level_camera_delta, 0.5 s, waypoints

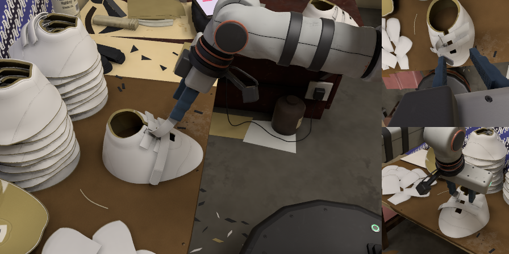R -18 437 464, -43 90 -5, 6 9 99, 50. Camera 571, 1 72 70, 100 -1 0

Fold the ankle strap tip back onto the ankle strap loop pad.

R476522536510505515541
